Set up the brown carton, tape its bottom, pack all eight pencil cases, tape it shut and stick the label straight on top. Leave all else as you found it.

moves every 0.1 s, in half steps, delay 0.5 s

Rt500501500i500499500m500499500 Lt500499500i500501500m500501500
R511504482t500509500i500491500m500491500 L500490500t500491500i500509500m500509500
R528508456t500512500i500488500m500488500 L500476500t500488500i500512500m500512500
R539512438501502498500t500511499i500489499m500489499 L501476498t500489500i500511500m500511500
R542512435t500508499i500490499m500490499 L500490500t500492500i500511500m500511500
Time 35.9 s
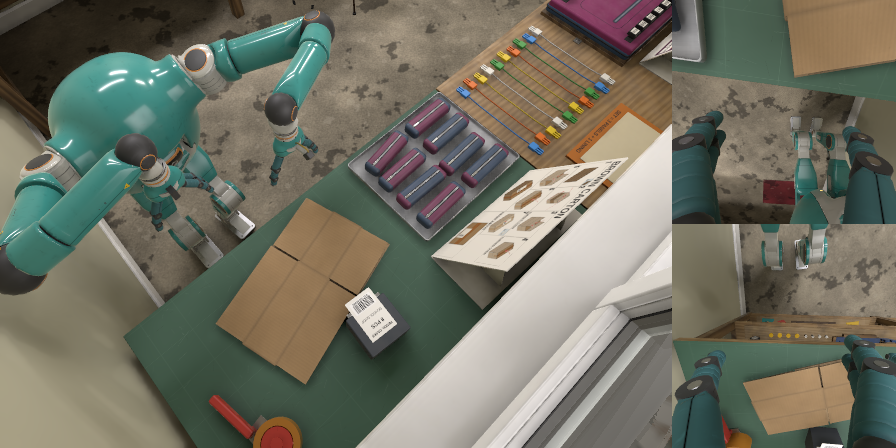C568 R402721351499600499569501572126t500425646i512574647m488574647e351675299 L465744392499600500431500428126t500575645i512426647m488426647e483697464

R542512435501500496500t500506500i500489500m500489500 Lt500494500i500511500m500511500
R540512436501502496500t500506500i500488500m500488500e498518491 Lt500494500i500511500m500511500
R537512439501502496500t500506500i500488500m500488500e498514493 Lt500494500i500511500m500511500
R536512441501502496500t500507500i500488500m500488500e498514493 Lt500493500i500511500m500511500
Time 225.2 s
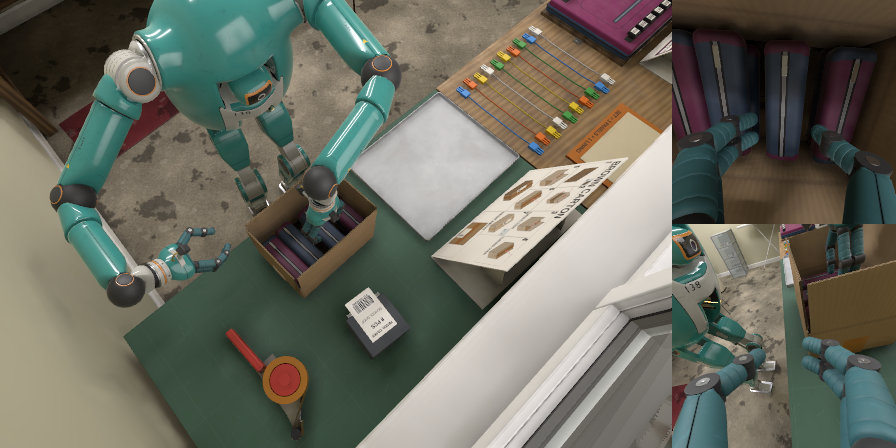C568 R418735336558550564565519426040t500471645i512528647m488528646e336715355 L486743347500600500571500570058t500539646i512463647m488464647e521682414

R436500570 L503494503t500504500i500496500m500496500
R498500508501500498500 L521462516t500512500i500488500m500487500
R563500442499500496500 L540426529t500518500i500482500m500481500
R594498409497500495500 L556420540
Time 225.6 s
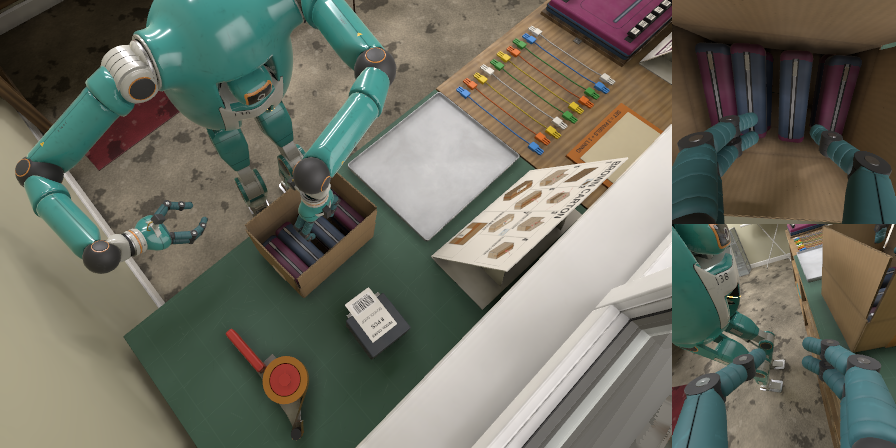C568 R402735354558550564565519426040t500471645i512528647m488528646e316709370 L484734345500600500571500570057t500538646i512463647m488464647e518677412

R597500406495502497500 L563430550
R599498406495502497500 L572438558502502501500e559466557
R601498407493504494500 L575448559e558470563
R604498405493504494500 L555496533500504500500
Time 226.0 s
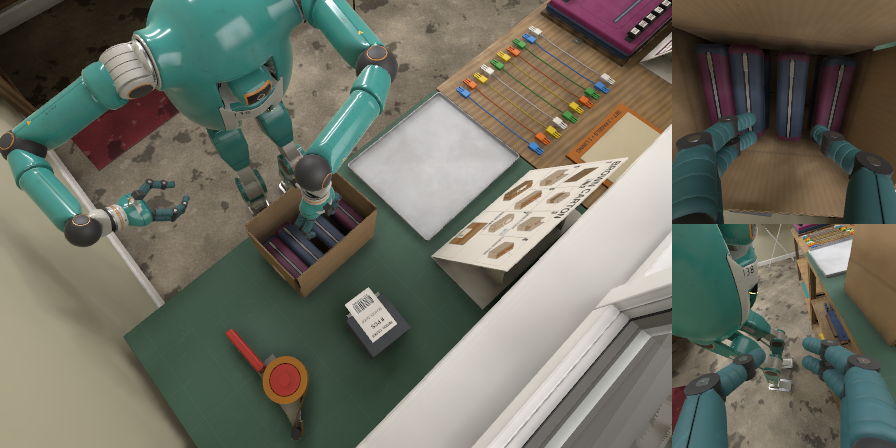C568 R392735365559550564565518426040t500471645i512528647m488528646e306707382 L485730347501600500571500570065t500542646i512459647m488460647e520675413

R605498408491504494500 L525550500
R610500411488504491500 L497588479502504501500
R609500417487506488500 L483598471
R576498448490506491500 L482572481
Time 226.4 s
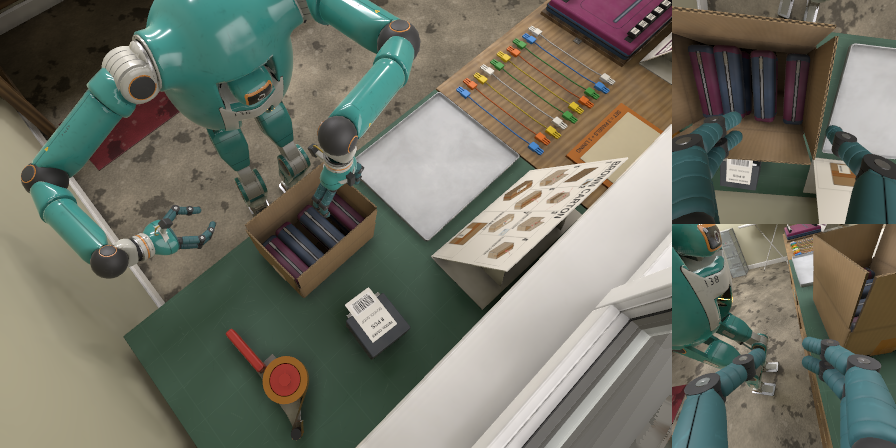C568 R410735348560549562565515425040t500471645i512528647m488528646e325712362 L497716355500600500571500570093t500556646i512446647m488445647e532667424

R532500482
L498502499
R498502499
hold
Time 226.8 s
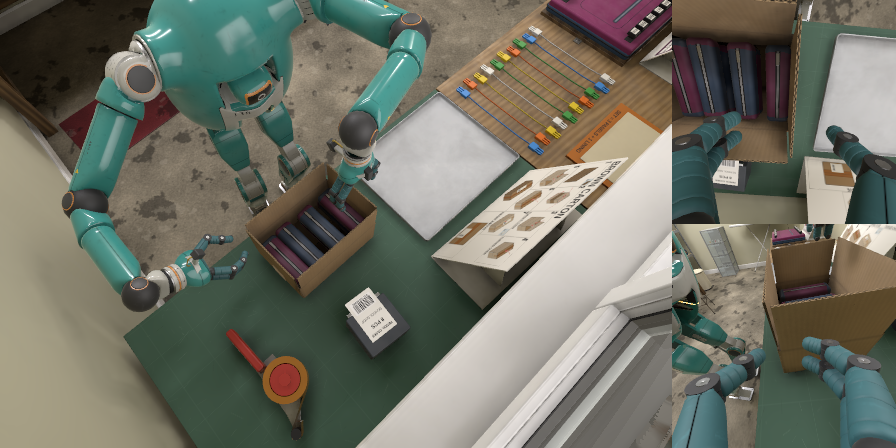C568 R435734326565549558564506423040t500471645i512528647m488528646e350716349 L506722359500600500573500568094t500556646i512445647m488445647e536671428

Re509512504 L500500500
Re523530508
Re532540513
Re536542512
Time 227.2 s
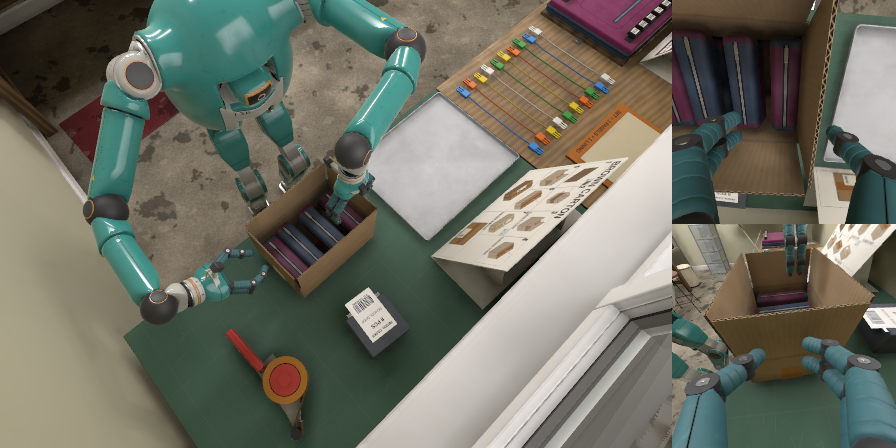C568 R445734319568549555563500422040t500471645i512528647m488528646e360716345 L504731357500600500573500568094t500556646i512445647m488445647e535676425

Re540536513
Re544534514
Re546530512
Re548526513
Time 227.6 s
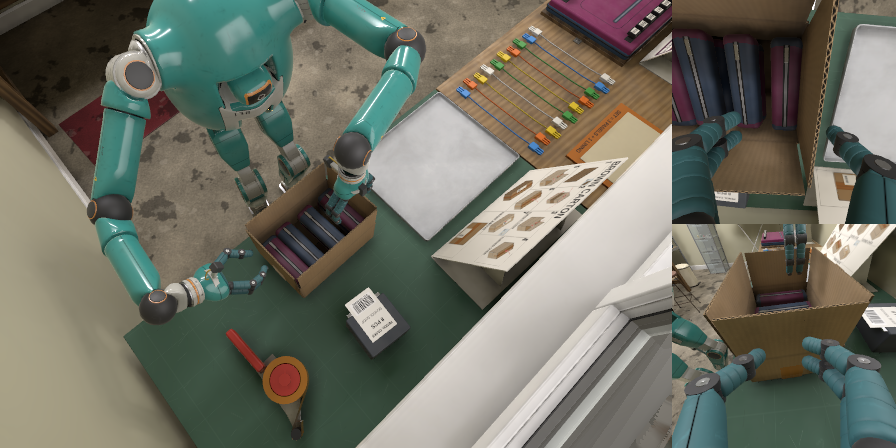C568 R445734319568549554562500422040t500471645i512528647m488528646e362719346 L504731357500600500573500568094t500556646i512445647m488445647e535676425

Re548522513
Re537512508
hold
hold
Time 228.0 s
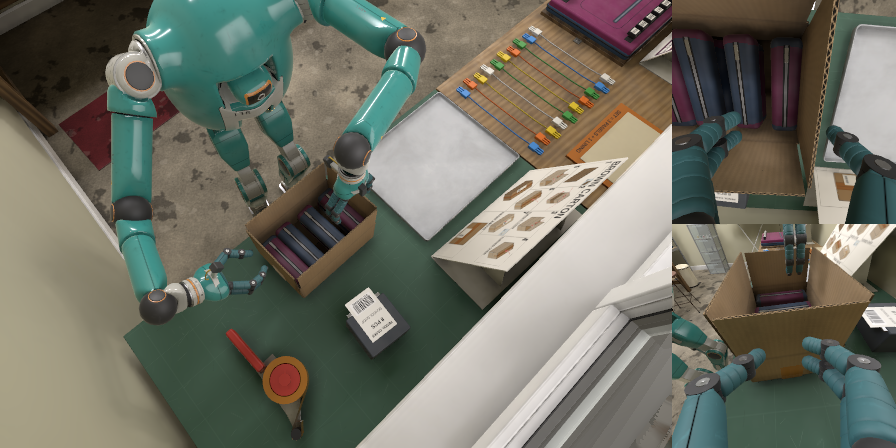C568 R445734319568549554562500422040t500471645i512528647m488528646e370727350 L504731357500600500573500568094t500556646i512445647m488445647e535676425

hold
hold
R502500501
L502500501 B500499500
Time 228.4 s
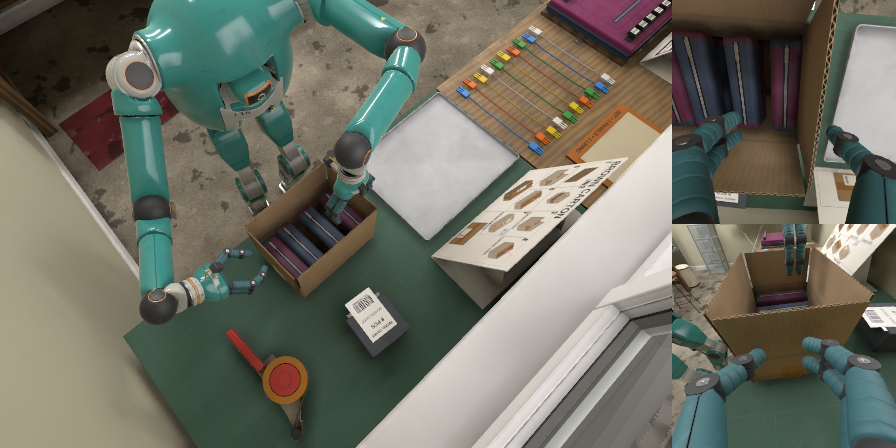C568 R445734319568549554562500422040t500471645i512528647m488528646e380732352 L504731357500600500573500568094t500556646i512445647m488445647e535676425

R503500503 L503500503 B500497501
R503500503 L505500503 B500496501
R505500505 L505500503 B500496501
R507500506 L507500504 B500495502
R509500506 L509500504 B500493502
R507500506500502500500 L509500504500502500500 B500492502
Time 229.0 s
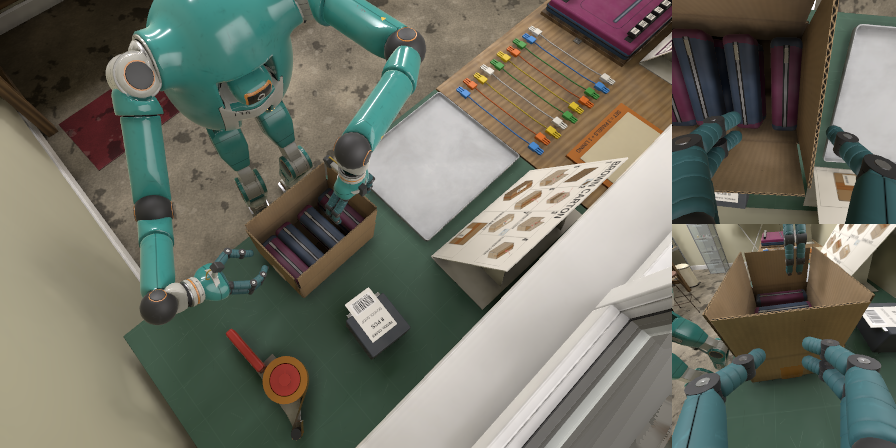C568 R445734319568549554562500422040t500471645i512528647m488528646e380732352 L504731357500600500573500568094t500556646i512445647m488445647e535676425

R506500508 L509500504 B500492502
R510500509 L513500507 B500491503
R514500510 L514500508 B500490503
R514500510500502500500 L514500508 B500489503
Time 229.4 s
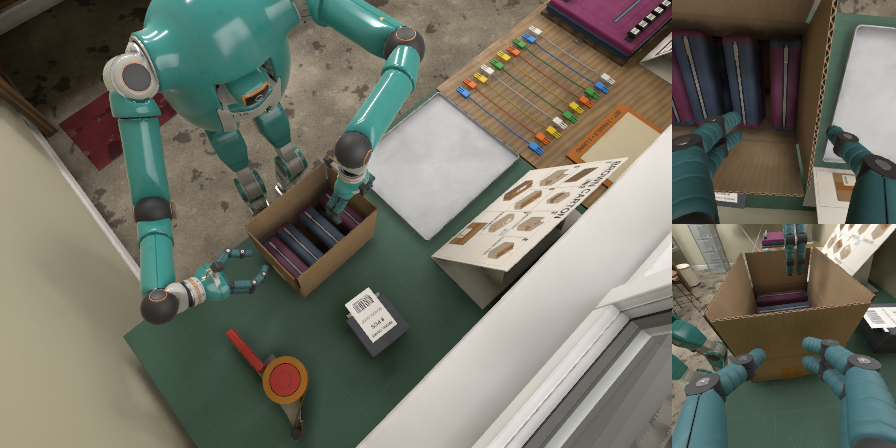C568 R445734319568549554563500422040t500471645i512528647m488528646e379733351 L504731357500600500573500568094t500556646i512445647m488445647e534676426

R511500511 L513500507500502500500 B500488503
R513500512 L514500510e508494508 B500488503
R515500512 L516500510500502500500e509492513 B500487504
R517500515500502500500 L520500511 B500486504
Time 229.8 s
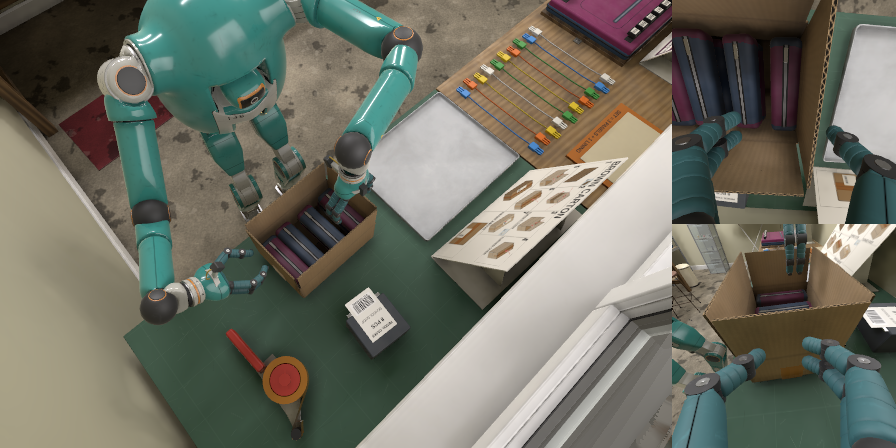C568 R445734319568549554562500422040t500471645i512528647m488528646e378734350 L504731357500600500573500568094t500556646i512445647m488445647e533676426

R515500514 L518500509500502500500 B500486504
R515502514 L518502511 B499485504
R517498515500502500500 L520498511 B499484504
R519500515 L520500511500502500500 B500484504
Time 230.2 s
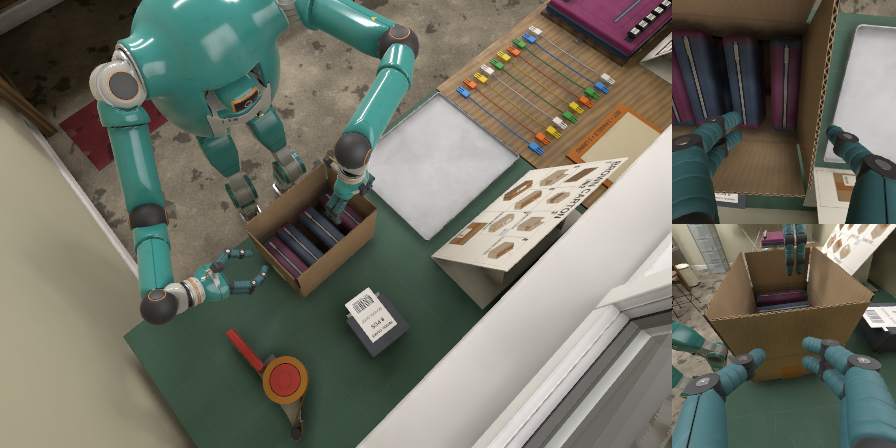C568 R445734319568549554562500422040t500471645i512528647m488528646e376736348 L504731357500600500573500568094t500556646i512445647m488445647e531676427

R519500515501502498500 L520500511 B500484504
R519500515 L524500512500502500500 B500484505
R518500517500502500500 L522500512 B500483505
R518500517 L522500512501502498500 B500483505
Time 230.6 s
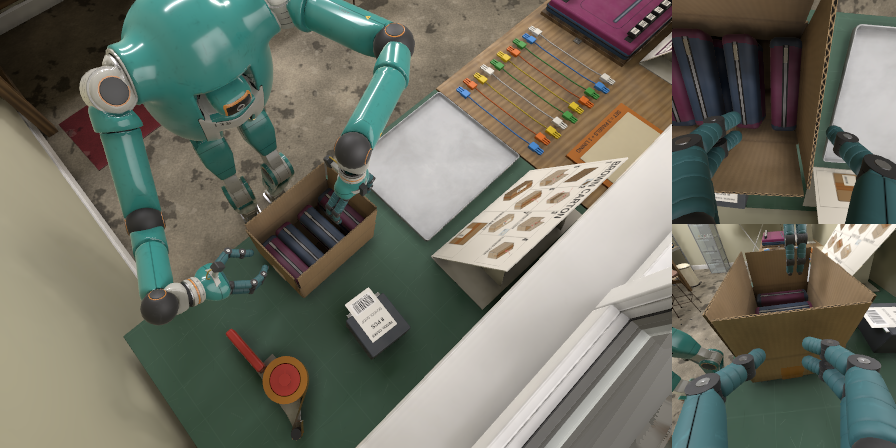C568 R445734319568550554563500422040t500471645i512528647m488528646e373737346 L504731357500600500573500568094t500556646i512445647m488445647e529675428

R519500515500502500500 L522500512 B500483505
R519500515 L521500514500502500500 B500483505
R521500516500502500500 L523500514 B500483505
R520500518 L522500512500502500500 B500483504
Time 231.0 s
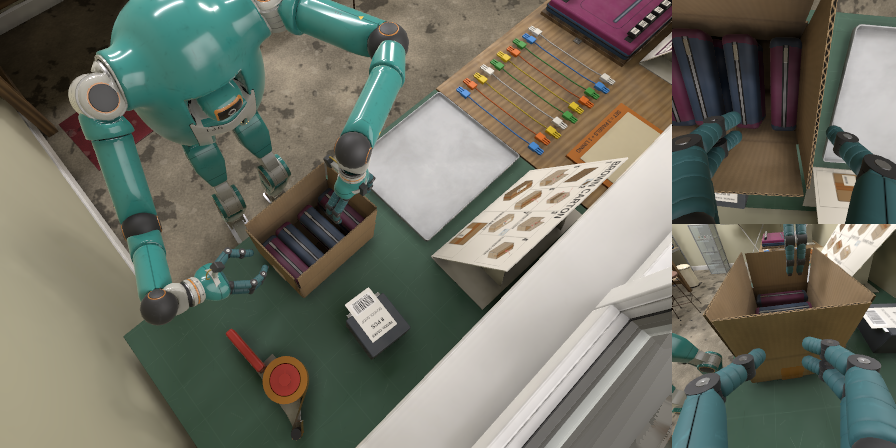C568 R445734319568549554563500422040t500471645i512528647m488528646e370739344 L504731357500600500573500568094t500556646i512445647m488445647e525676429

R518500517500502500500 L522500512 B500483504
R519500515 L522500512502502501500 B500483505
R519500515500502500500 L520500511 B500483505
R519500515 L522500512500502500500 B500484504
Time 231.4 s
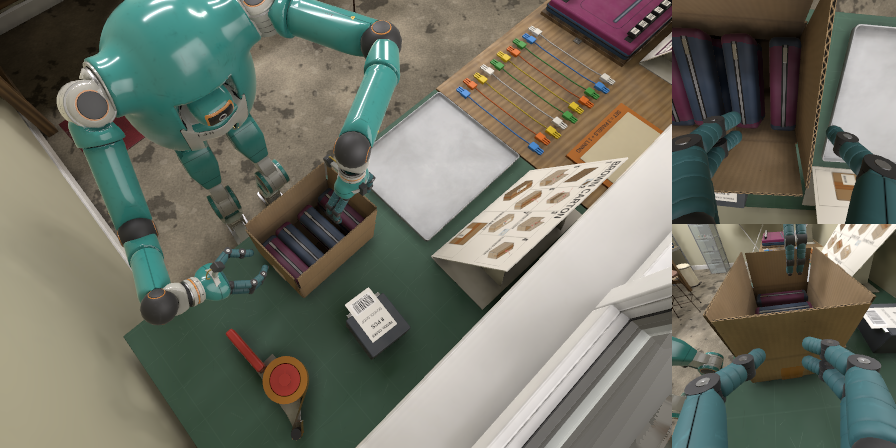C568 R445734319568549554563500422040t500471645i512528647m488528646e368741341 L504731357500600500573500568094t500556646i512445647m488445647e522676430

R517500515500502500500 L521500514 B500484504
R519498515500502500500 L519500513500502500500 B500485505
R517500515500502500500e513510512 L518500511 B500485505
R517500515500502500500 L518500509500502500500e504492509 B500485504
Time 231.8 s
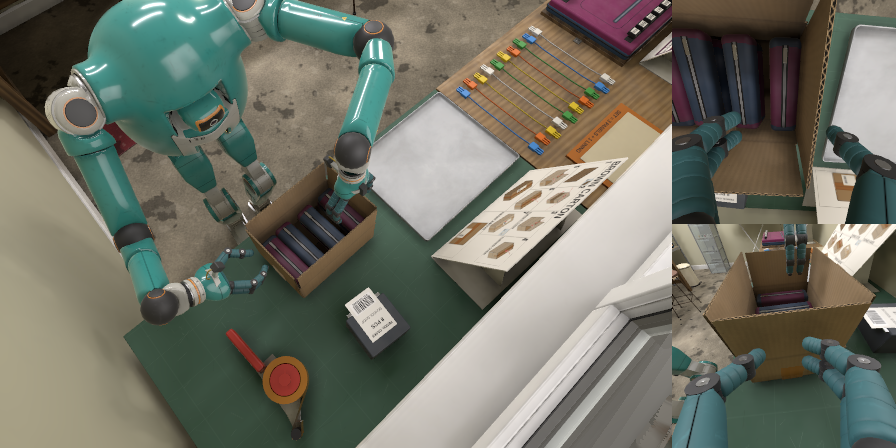C568 R446734319568549554563500422040t500471645i512528647m488528646e365742338 L504731357500600500573500568094t500556646i512445647m488445647e517676431

R515500514 L518500509 B499486503
R513498512500502500500 L516498508 B499487503
R513500512 L515502512 B500488504
R515500512 L516500510500502500500 B500488504
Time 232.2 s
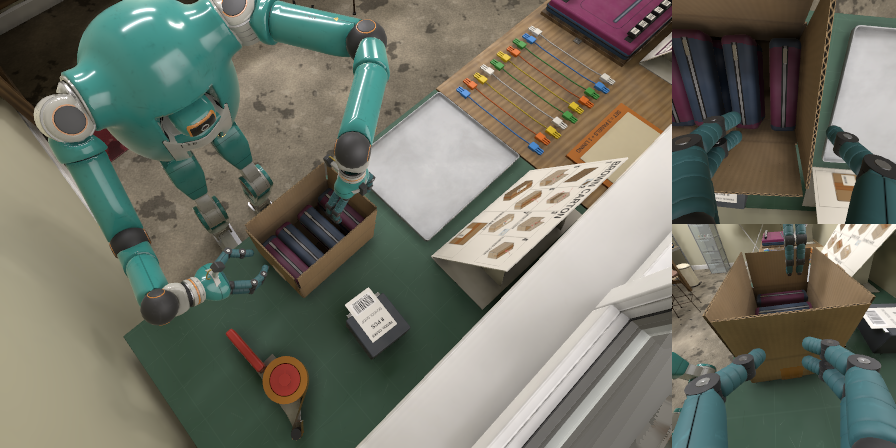C568 R446734319568550554563500422040t500471645i512528647m488528646e363743335 L504731357500600500573500568094t500556646i512445647m488445647e513676432

R514500510500502500500 L515500506 B500489503
R510500509 L513500507 B500490502
R510500509 L513500507 B500491502
R510500509 L513500507500502500500 B500492503
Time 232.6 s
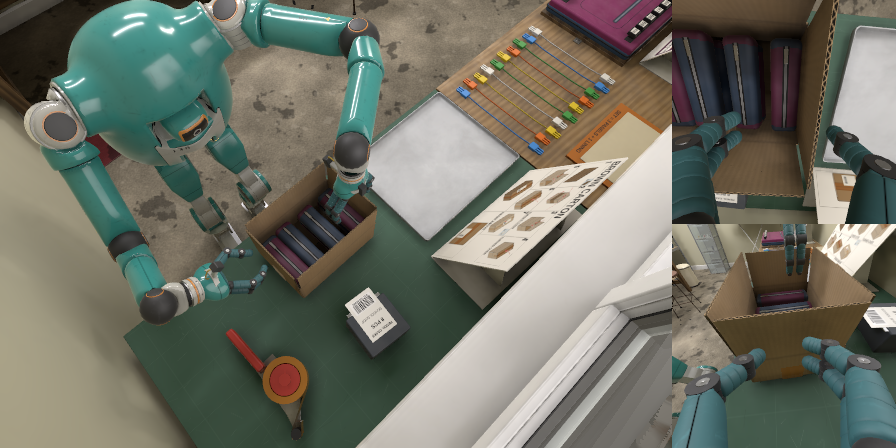C568 R445734319568550554562500422040t500471645i512528647m488528646e362744333 L504731357500600500573500568094t500556646i512445647m488445647e509675432

R508500508 L509500504 B500492502
R507500506 L507500504 B500493502
R505500505501502498500 L505500503 B500494501
R505500505 L505500503 B500496501
